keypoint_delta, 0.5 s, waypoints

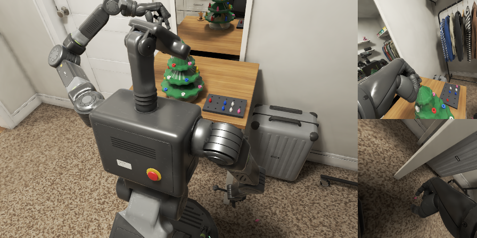R 232 1326 645, 2 97 -26, 42 23 88, 16, tips 15 26 124, 15 69 125, 6 43 74, -10 40 66, -21 39 60. L -73 421 953, 57 81 -14, -78 47 -42, 0, tips 21 -44 80, 17 -48 125, 6 -44 74, -10 -40 66, -22 -39 60. Base. Camera 1596, -5 70 71, 100 7 0

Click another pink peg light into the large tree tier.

R501500499502502504498500496t500499500i500501500m500500500r500500500l501500500 L503498496500500500500500500t499500500i499499500m500500500r500500500l500500500 B472407590
